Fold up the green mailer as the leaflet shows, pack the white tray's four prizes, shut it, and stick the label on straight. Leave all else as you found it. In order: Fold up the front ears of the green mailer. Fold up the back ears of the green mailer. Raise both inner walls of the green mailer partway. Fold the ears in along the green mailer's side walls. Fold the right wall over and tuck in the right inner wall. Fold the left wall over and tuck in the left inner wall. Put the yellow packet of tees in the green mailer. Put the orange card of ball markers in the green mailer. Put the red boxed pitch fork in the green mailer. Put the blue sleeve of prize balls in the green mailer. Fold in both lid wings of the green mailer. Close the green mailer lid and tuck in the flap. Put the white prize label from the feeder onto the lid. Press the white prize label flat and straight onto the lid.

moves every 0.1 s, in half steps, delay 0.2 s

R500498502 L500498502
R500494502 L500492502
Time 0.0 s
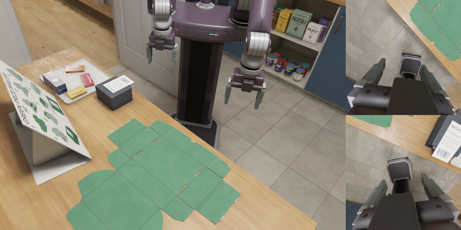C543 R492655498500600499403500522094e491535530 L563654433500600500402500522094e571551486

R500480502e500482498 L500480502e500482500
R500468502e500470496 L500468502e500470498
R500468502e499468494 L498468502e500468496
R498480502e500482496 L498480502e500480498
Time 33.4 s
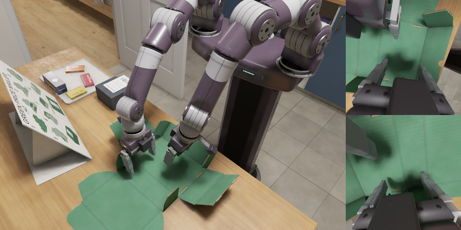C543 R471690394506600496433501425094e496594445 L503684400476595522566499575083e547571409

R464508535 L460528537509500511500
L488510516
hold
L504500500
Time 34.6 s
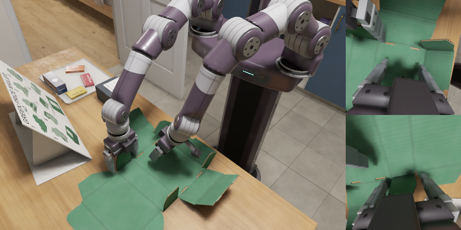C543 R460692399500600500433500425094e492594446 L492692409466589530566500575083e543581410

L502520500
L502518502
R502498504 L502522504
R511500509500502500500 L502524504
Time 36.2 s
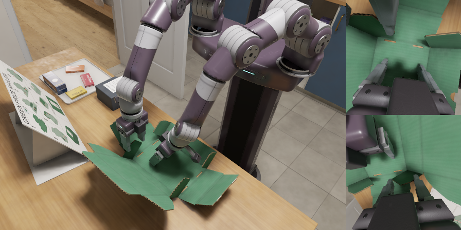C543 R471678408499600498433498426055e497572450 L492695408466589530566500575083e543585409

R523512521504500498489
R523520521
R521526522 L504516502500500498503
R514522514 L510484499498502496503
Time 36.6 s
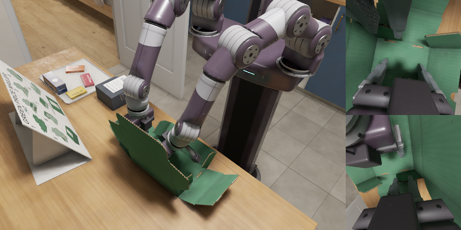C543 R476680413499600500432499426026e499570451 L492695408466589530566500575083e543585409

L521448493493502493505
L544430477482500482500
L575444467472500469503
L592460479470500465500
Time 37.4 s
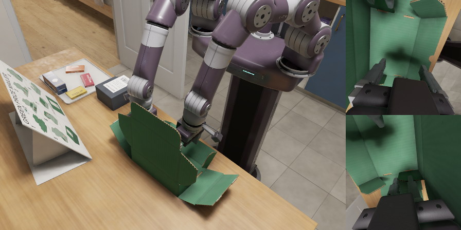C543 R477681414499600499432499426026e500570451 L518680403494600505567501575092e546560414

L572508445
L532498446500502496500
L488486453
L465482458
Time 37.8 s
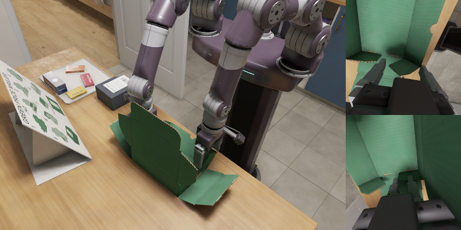C543 R477681414499600500432499426026e500570452 L532681393499600500567500574092e552558408

L461486456498498500494
L461498456
L463506458498500500489
L477512473
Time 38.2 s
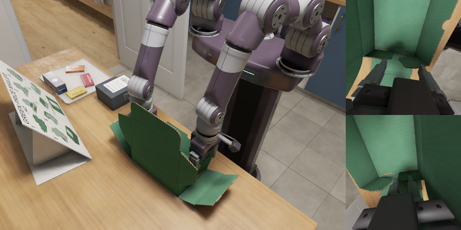C543 R477681414499600499432499426026e500570452 L525678384500600500567500575087e551560405

L491516489498500502490
L500520500
L504522503
hold
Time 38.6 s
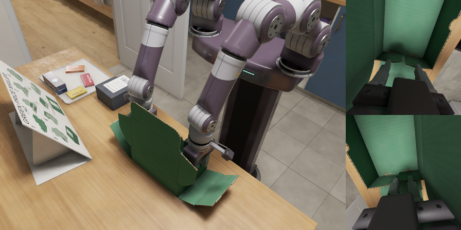C543 R477681414499600499432499426026e500570451 L521680380500600500567500574065e549564403

hold
L509518509
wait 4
R503478526502526496500
R498444549499554494500 L507518507
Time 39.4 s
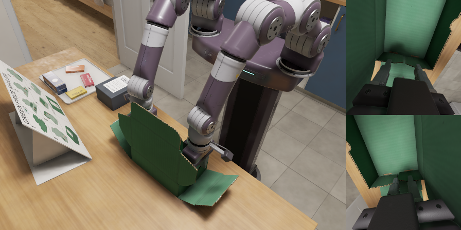C543 R477681414499600499432499426026e500570451 L521681379500600500567501574064e549564403

R478436553497572492500
R460452553497582488503 L509518507500500498495
R448468551498586484500 L509520507
R444480551498586482493 L507520507502500500493
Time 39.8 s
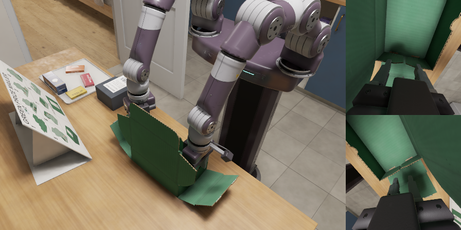C543 R473670425504600496405502468028e497559461 L521681379500600499567501574063e549564403

R442492553500584482500
R440504554500582480487
R442524553499578478500 L507518505500500498500
R445546549499570476493
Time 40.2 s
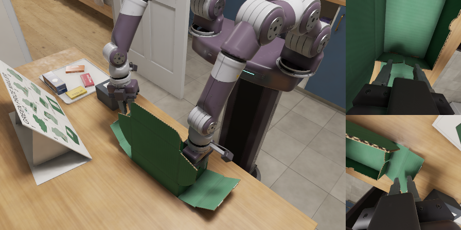C543 R460668436514598488406517530007e486558471 L521681379499600500567500574058e549564403

R464574533495550476500
R489588511492528481500
R522546481495512491500
R547488458498504498500
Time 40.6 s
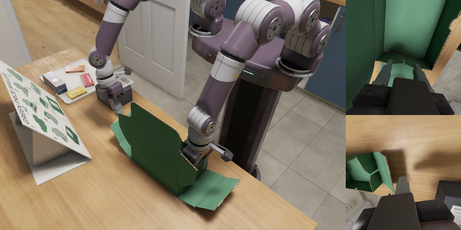C543 R452683444525594478429534562000e474573476 L521681379500600500567500574058e549564403

R560456446498500500500 L506518503
R562454446496498497500
R564458442493498493500
R566468442491500491500
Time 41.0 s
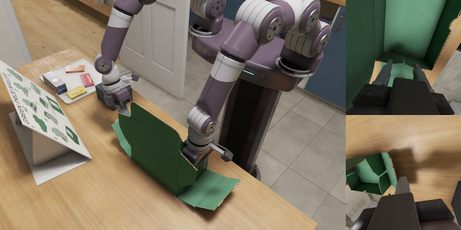C543 R463677434527593475431536563000e480567471 L521681379500600500567500574057e549565403

R567486440491500489500
R562500444491498489521
R547516458491498489500
R533530472493500491540
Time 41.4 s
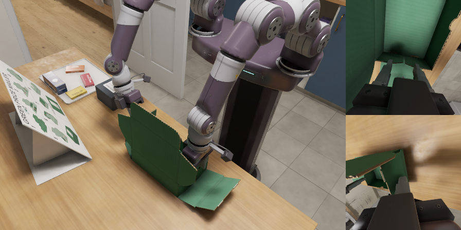C543 R476673421533590470434545561002e486565466 L521681379500600500567500575057e549565403

R527542477498498496527
R527550477500498502529
R522540483512498513500
R515524490521498522495
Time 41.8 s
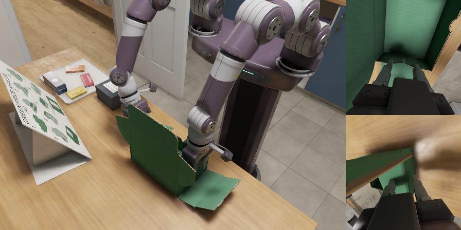C543 R481681416535588467435548559071e487572462 L520681379499600499567501574056e549564403

R508516497525500527500
R500518502526500529493
R497522504528498531500
R495524505528498529491
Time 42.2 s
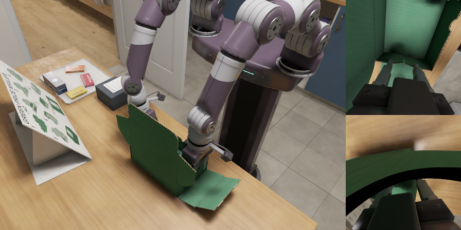C543 R483685415519597483429526566059e494571454 L521681379499600499567501574057e549564403

R495532505521498526500
R493536507514500518491
R493534507509500511500
R493528507505500505496
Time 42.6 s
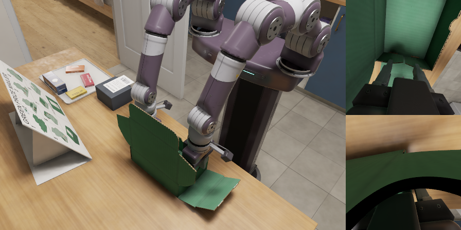C543 R482691416502600498426503568041e498574448 L521681379499600500567501574057e549564403

R493516509
R493506509500500500492
R495500507
R497500504500500500492
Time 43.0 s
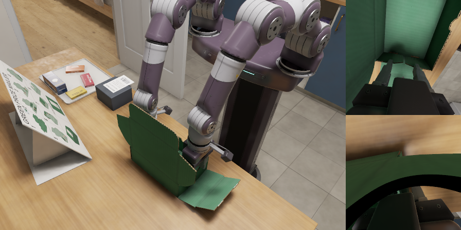C543 R480695418500600500426500568030e497578447 L521681379499600500567501574057e549564403

hold
R500498500500498500478
R500498500
hold
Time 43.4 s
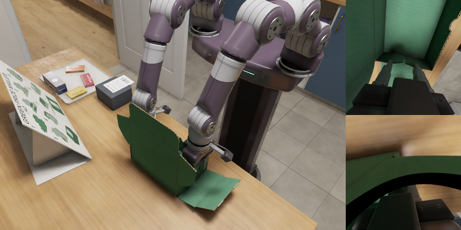C543 R480695418500600500426500568013e497578447 L521681379499600500567501574057e549564403

R500498500500500500500
hold
R500494500
R500490500
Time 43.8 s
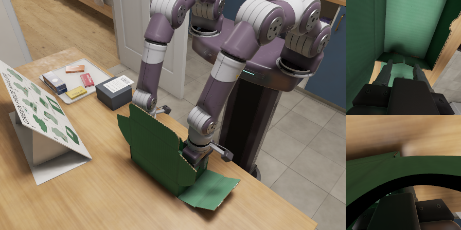C543 R480695418500600500426500568013e497578447 L521681379499600500567501574057e549564403

hold
hold
hold
R500502500498500498506
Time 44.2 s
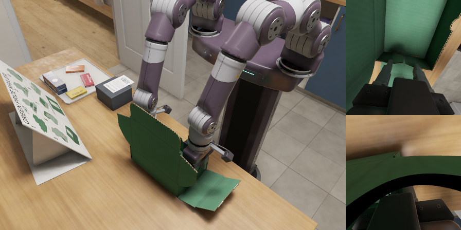C543 R480695418499600501426499568013e498577447 L521681379499600499567501574057e549564403

R500508500
R500512500498500498500
R500512500
R500512500500500500506
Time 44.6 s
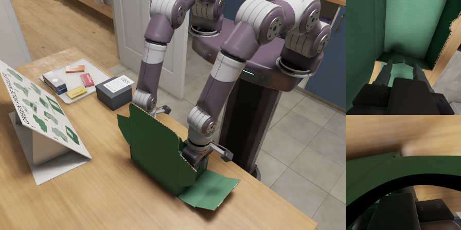C543 R480696418500600500426500568013e497578447 L521681379499600499567501574057e549564403

hold
R500510502500500500506
R500510502
hold
hold
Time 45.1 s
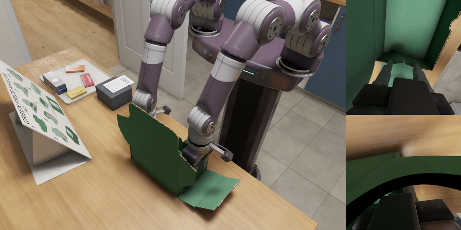C543 R480696418500600499426500568013e497578447 L521681379499600499567501574057e549565403

hold
R500504502502500500490
R500502502502500500510
R502500502502500498506
hold
R500500500500500500500
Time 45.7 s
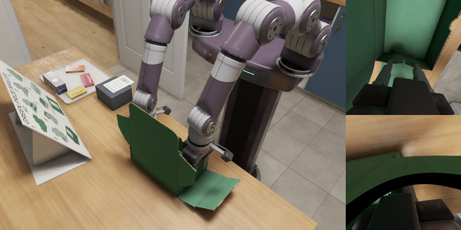C543 R480696418500600500426500568024e497578447 L521681379499600500567501574057e549564403

R500498500
R500488500
R500480500
R500484500
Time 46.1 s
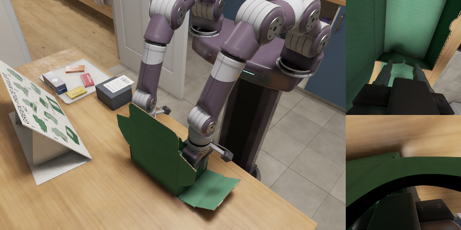C543 R480696418500600500426500568019e497578447 L521681379499600500567501574057e549564403

hold
hold
R500498502500500500481
hold
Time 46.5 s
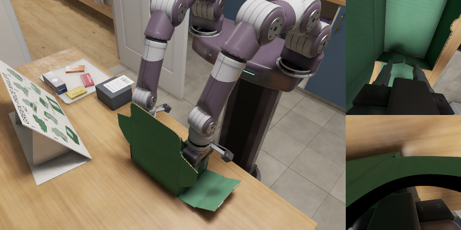C543 R480693418500600500426500568019e497576448 L521681379499600499567501574056e549564403

hold
hold
hold
hold
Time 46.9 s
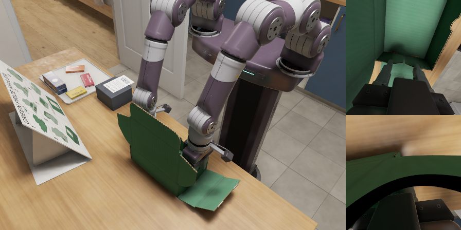C543 R480694418499600501426499568013e498576447 L521681379499600499567501574056e549564403

hold
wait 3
R500500500498498498504
R500506500
R500510500
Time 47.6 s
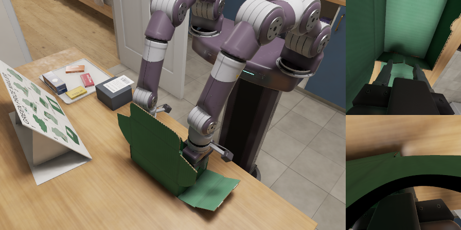C543 R480694418499600501426499568013e498576447 L521681379499600499567501574056e549564403

R502510500
R502510500500500500500
R502516500
R502520500
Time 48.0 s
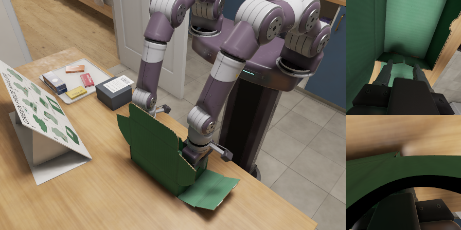C543 R480695418500600500426500567013e497577447 L520681379499600499567501574056e549565403

R502524500
R502526500502500500504
R502524502
hold
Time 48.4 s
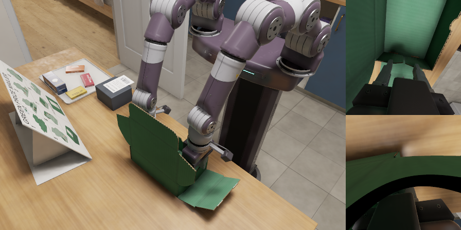C543 R479696418500600500427500568014e497579447 L520681379499600499567501574056e549565403

hold
hold
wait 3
R502504502500500500506
R502494502500500500510
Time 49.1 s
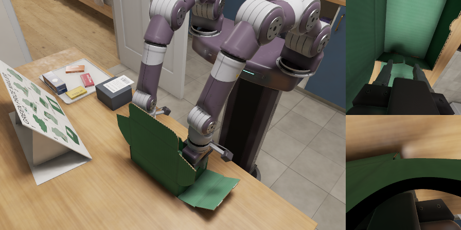C543 R479697418500600500426500568013e497579447 L520681379499600499567501574056e549565403

R502492502500500500506 L509516505
hold
R500492500493500505500 L507512505
R500486498483500510500
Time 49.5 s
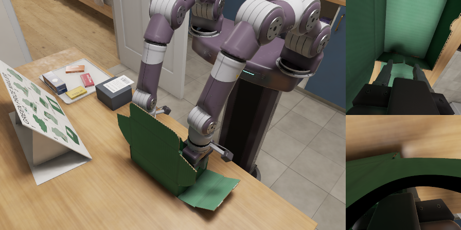C543 R480696418500600500426500568019e497578447 L521681379499600500567501574056e549564403

R500484496477500513500 L507510505
R497486494474500515500 L507508505
R495488495472500517500 L507506507
R495488495470502518500 L507504507
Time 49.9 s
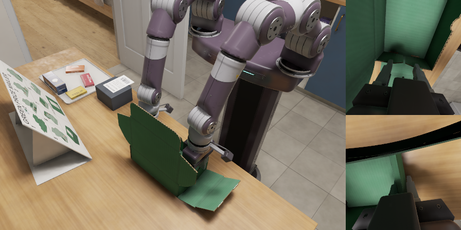C543 R479693417491598484426504567019e499573450 L521681379499600500567501574056e549564403

R497488494470502520500
R497490494474502521500 L505504505
R494492497479502523500
R491492495483502524500
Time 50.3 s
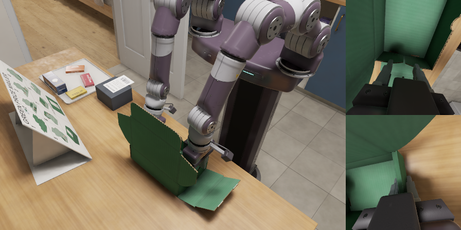C543 R478691415476590465426507567020e501572452 L521681380500600500567500574056e549564403

R494494497489500524500
R496498498490500521500
R498500500494500515500e517516506 Le498506496
R498500500499500506500
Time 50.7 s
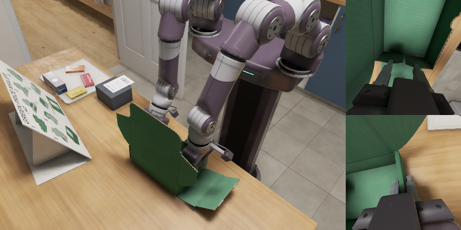C543 R476690414462581456426502567019e504575451 L521681380500600500567500574056e549564403

hold
R500498500
R502498500500500500497
hold
